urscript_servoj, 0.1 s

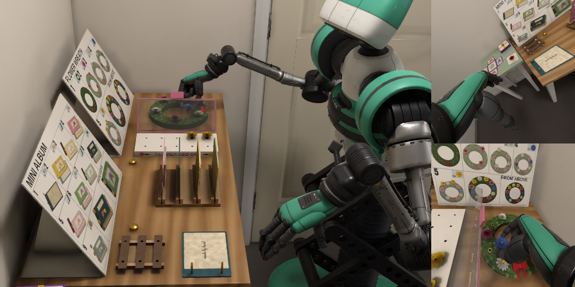R joints 1 39 22 113 45 -69 38, 503 -411 63, 23 38 -90, 86 -51 0, 16, tips 15 24 124, 15 65 125, 7 45 63, -10 43 56, -22 42 51. L joints 3 43 53 126 63 -107 -4, 360 473 206, 0 0 -100, -100 0 0, 96, tips 15 12 123, 21 -106 124, 4 -106 125, -13 -107 122, -28 -104 102. Torso joints 209. Base. Camera 630 1263 924, -12 -85 -52, -99 12 3
servoj([0.0201, 0.6849, 0.3886, 1.9682, 0.7799, -1.1995, 0.6669]) # right
rq_move(213) # right
set_thumb([0.015, 0.024, 0.124]) # right
set_index([0.015, 0.065, 0.125]) # right
set_middle([0.007, 0.045, 0.063]) # right
set_ring([-0.010, 0.043, 0.056]) # right
set_little([-0.022, 0.042, 0.051]) # right
servoj([0.0497, 0.7539, 0.9205, 2.1936, 1.0923, -1.8617, -0.0753]) # left
rq_move(0) # left
set_thumb([0.015, 0.012, 0.123]) # left
set_index([0.021, -0.106, 0.124]) # left
set_middle([0.004, -0.106, 0.125]) # left
set_ring([-0.013, -0.107, 0.122]) # left
set_little([-0.028, -0.104, 0.102]) # left
set_torso([0.209])
set_base([0.000, 0.000, 0.0000])

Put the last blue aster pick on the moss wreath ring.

servoj([0.0159, 0.6805, 0.3855, 1.9657, 0.7780, -1.1910, 0.6610]) # right
rq_move(252) # right
set_thumb([0.016, 0.035, 0.122]) # right
set_index([0.017, 0.055, 0.123]) # right
set_little([-0.021, 0.041, 0.051]) # right
set_base([0.000, 0.000, 0.0002])
